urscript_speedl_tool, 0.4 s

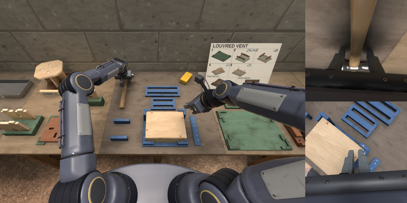R 163 515 360, -36 85 38, 73 1 68, 9. L -191 685 698, -1 91 40, -100 -1 -1, 46. Base. Head 0 53. Camera 700, 0 80 60, 100 0 0

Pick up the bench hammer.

speedl(in_tool([0.000, 0.000, 0.000, 0.00, 0.00, 0.00]), a=5) # right
rq_move(233) # right
speedl(in_tool([0.000, 0.000, 0.000, 0.00, 0.01, 0.00]), a=5) # left
rq_move(255) # left
set_base([0.000, 0.000, 0.000])
set_head([0.00, 0.00])
